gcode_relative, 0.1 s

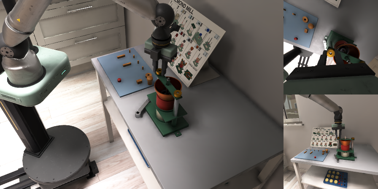R 619 112 207, 0 0 -100, 97 -24 0, 25. Camera 821 -591 806, -26 66 -71, 93 36 -1

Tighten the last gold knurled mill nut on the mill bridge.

G91 G1 X0.0 Y-0.1 Z0.0 A0.0 B0.1 C-11.8 S0.2
